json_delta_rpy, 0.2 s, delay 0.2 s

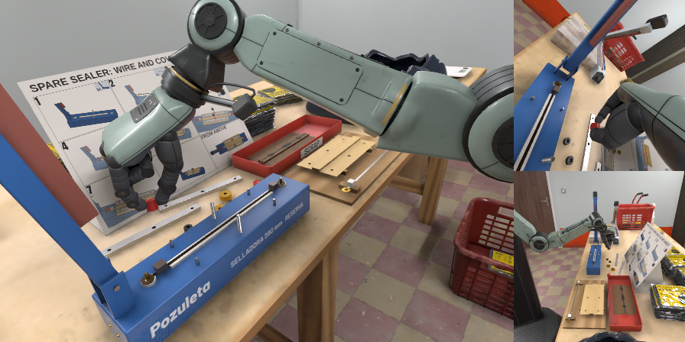R 94 693 103, 12 21 -97, -69 72 7, 3, tips 20 41 148, 22 71 150, 8 54 75, -14 52 68. Base. Camera -239 406 352, 83 28 -48, 27 -96 -9

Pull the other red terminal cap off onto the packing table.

{"arm": {"position": {"x": -16.7, "y": 13.2, "z": -7.0}, "rotation": {"roll": 4.1, "pitch": -5.7, "yaw": 1.5}, "grip": 0.00, "thumb": {"thumb_x": 0.1, "thumb_y": 3.3, "thumb_z": -2.0}, "index": {"index_x": 0.5, "index_y": -3.8, "index_z": -1.8}}}
